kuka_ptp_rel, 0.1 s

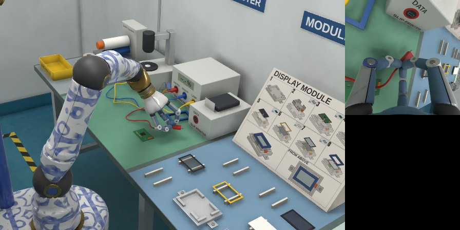R joints 19 18 57 109 122 -64 -17, 521 102 47, 46 -37 -81, -23 -93 30, 2, tips 0 -10 132, 6 3 130, -8 6 133. Torso joints 299. Base. Camera -155 -933 847, 47 72 -52, 86 -51 6

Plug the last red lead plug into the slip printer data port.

PTP_REL {A1 2.22, A2 -1.31, A3 0.95, A4 0.76, A5 0.45, A6 2.94, A7 -3.28}
GRIP(0.0)
